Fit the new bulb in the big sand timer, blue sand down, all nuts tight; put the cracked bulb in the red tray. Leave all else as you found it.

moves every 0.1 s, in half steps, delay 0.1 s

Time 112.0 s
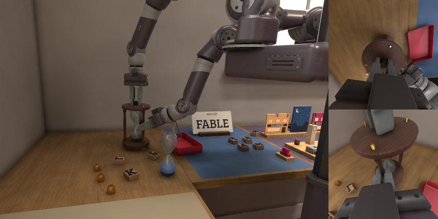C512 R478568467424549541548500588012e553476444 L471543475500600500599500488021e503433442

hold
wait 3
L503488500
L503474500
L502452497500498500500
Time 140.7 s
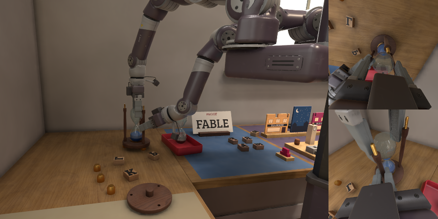C512 R478568467424550541547500588012e553476444 L472553476500600500477500597072e501439445

L503440500
L500436500
L500448500
L503464500
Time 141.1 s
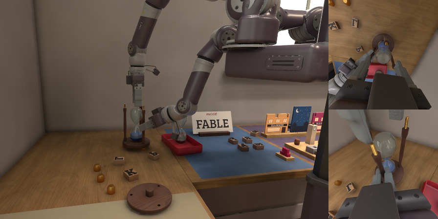C512 R478568467424550541547500588012e553476444 L472540476500600500477500597072e503430443

L503482500
L502490501
hold
hold
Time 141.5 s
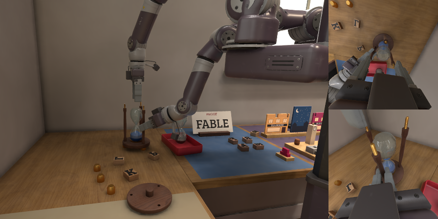C512 R478568467424550541547500588012e553476444 L472538476500600500477500597072e504428443

L503498500
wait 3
L503488500500500500474
L504476495
L507466475
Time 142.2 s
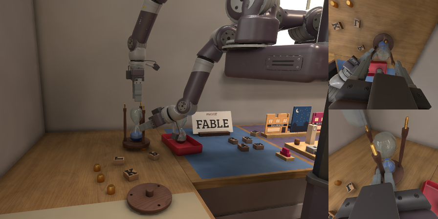C512 R478568467424550541547500588012e553476444 L472536476500600500477500597046e504426442

L513460450
L522468419500502500500
L525482394
L529500379
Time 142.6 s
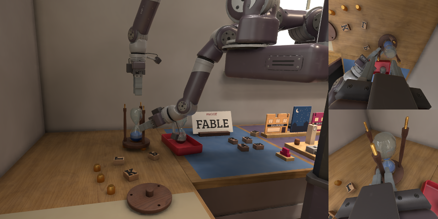C512 R478568467424550541547500588012e553476444 L475530462500600501478499597046e506415432

L530518377
L530534377498502499500
L529548382
L527558388
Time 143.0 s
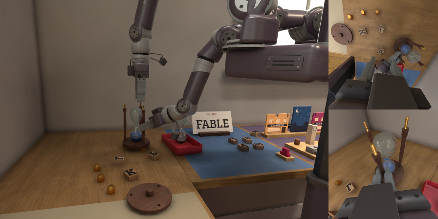C512 R478568467424550541547500588012e553476444 L480535436500600501479499598046e501413420

L527564395
Re498502499 L526562409497502500500e450546457
L520552430499502502500e459544459
L519550439e464546458
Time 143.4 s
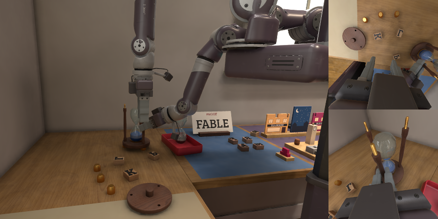C512 R478568467424550541547500588012e553476444 L484548416501600500479500598046e492422411

Re502502501 L520560430e466560442
L521572413
L524578405499502502500
L524576405
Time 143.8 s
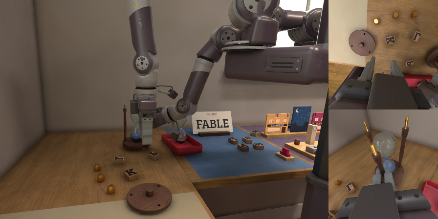C512 R478568467424550541547500588012e553476444 L488562399501600501480499598046e484437395

L523568417
L519558432
L513540452497502500500
L508522473
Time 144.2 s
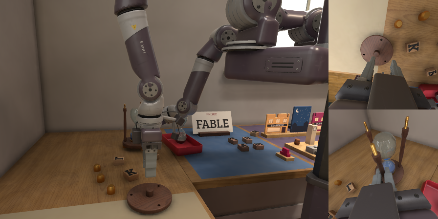C512 R478568467424550541547500588012e553476444 L492576383500600501480499598046e483450379

L505512486
L502504494
hold
hold
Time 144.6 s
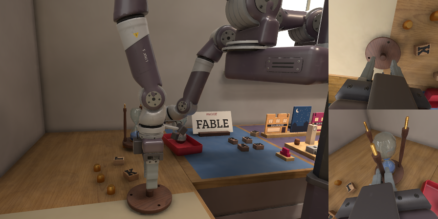C512 R478568467424550541547500588012e553476444 L492578380500600501481500598046e483452377

L502500501
hold
hold
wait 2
L503506500
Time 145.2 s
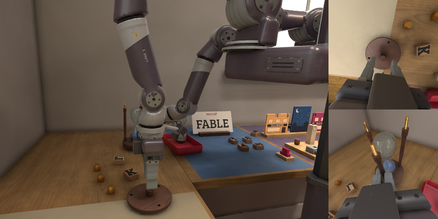C512 R478568467424550541547500588012e553476444 L492579380500600500481500598046e483452377

L503516500
L500528500
L500534500
L502530501
